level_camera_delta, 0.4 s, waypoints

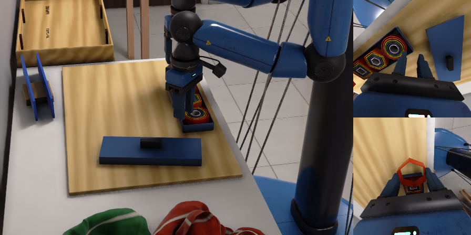R 26 731 1490, -1 100 0, 98 0 21, 67. L 30 748 1224, 0 100 0, -54 0 -84, 30. Base. Camera 1550, 1 53 85, 100 -2 0

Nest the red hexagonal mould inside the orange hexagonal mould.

R517502377500502499498 L436501417499451499500 B500500500
